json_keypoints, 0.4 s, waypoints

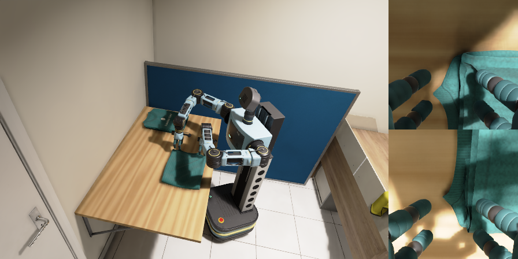R 430 -243 58, 0 0 -100, 49 87 0, 44, tips 18 -29 131, 19 30 131, -19 29 131, -19 -30 131. L 270 -138 55, -1 0 -100, 49 87 -1, 44, tips 19 30 132, 19 -30 131, -19 -30 131, -19 30 131. Base. Camera 819 1006 1259, -29 -73 -62, -95 31 8
{"right": {"points": [430.0, -242.3, 178.0, 414.5, -270.5, 58.1, 445.5, -215.0, 57.9], "thumb": [18.4, -29.4, 131.3], "index": [18.6, 30.3, 131.0], "middle": [-18.6, 29.4, 131.3], "ring": [-18.6, -30.2, 131.4]}, "left": {"points": [270.7, -137.5, 175.4, 285.5, -110.2, 55.2, 254.7, -165.7, 55.6], "thumb": [18.6, 29.8, 131.6], "index": [18.6, -29.9, 130.6], "middle": [-18.6, -30.4, 130.8], "ring": [-18.6, 30.0, 130.9]}, "base": [0.0, 0.0, 0.000]}

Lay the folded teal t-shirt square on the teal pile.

{"right": {"points": [446.6, -208.8, 216.2, 431.0, -237.0, 96.3, 462.1, -181.3, 96.1], "thumb": [18.4, -29.7, 131.3], "index": [18.6, 30.4, 131.6], "middle": [-18.6, 29.7, 131.4], "ring": [-18.6, -29.6, 131.6]}, "left": {"points": [281.3, -117.2, 215.7, 296.2, -89.2, 95.7, 265.4, -144.5, 95.7], "thumb": [18.6, 30.1, 131.8], "index": [18.6, -29.8, 130.7], "middle": [-18.6, -31.0, 130.6], "ring": [-18.6, 29.8, 130.9]}}
